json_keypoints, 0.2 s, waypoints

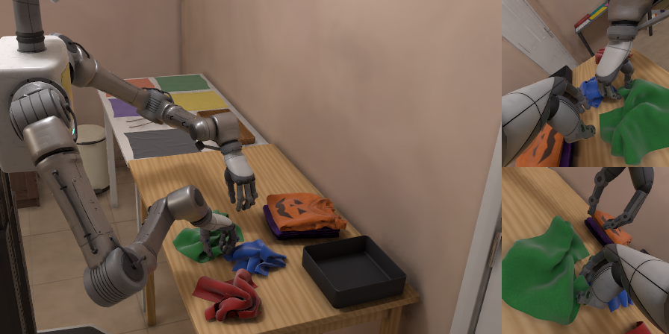R 496 -133 797, 1 0 -100, 90 44 1, 27, tips 15 28 134, 25 71 136, 6 73 135, -11 72 131. L 575 -34 889, 0 -2 -100, -31 95 -2, 33, tips 15 -26 134, 25 -75 135, 6 -76 135, -11 -76 131. Base. Camera 230 -1492 1747, 23 87 -44, 97 -24 4
{"right": {"points": [494.4, -133.4, 916.7, 474.8, -143.3, 796.4, 517.2, -122.5, 797.1], "thumb": [14.9, 28.3, 134.0], "index": [25.0, 70.9, 135.6], "middle": [6.3, 72.5, 135.3], "ring": [-11.2, 72.0, 131.5]}, "left": {"points": [574.4, -32.3, 1008.8, 566.7, -9.2, 888.3, 583.0, -59.5, 889.2], "thumb": [14.5, -26.2, 134.4], "index": [24.5, -74.8, 135.2], "middle": [6.4, -75.8, 135.2], "ring": [-11.1, -75.5, 131.3]}, "base": [0.0, 0.0, 0.000]}

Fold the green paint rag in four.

{"right": {"points": [496.5, -132.4, 915.8, 480.3, -140.6, 795.6, 516.3, -123.0, 796.2], "thumb": [15.9, 32.2, 134.0], "index": [25.0, 67.5, 135.6], "middle": [6.3, 68.2, 135.3], "ring": [-11.2, 67.7, 131.5]}, "left": {"points": [574.3, -32.2, 1008.8, 566.7, -9.2, 888.4, 583.0, -59.4, 889.3], "thumb": [14.7, -26.3, 133.6], "index": [24.5, -74.9, 135.1], "ring": [-11.2, -75.0, 131.3]}, "base": [-0.2, 0.0, 0.000]}
